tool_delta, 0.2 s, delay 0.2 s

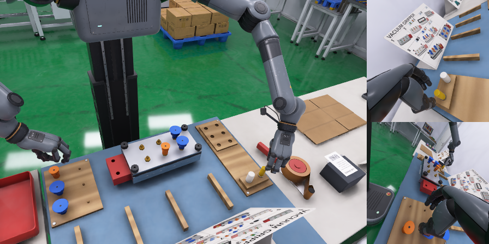R -368 694 528, 1 100 0, 99 -1 12, 45, tips 17 17 123, 26 78 124, 6 77 124, -13 40 66. L 387 713 573, 0 100 0, 22 0 97, 30, tips 17 -24 124, 26 -70 125, 6 -70 124, -13 -40 67. Base. Camera 821, 6 68 73, 100 -9 0

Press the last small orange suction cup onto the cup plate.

R498477544500500499501t500500500i500500500m500499500r500500500 L501500500t500500499i500500500m500500500r500500500 B500500500
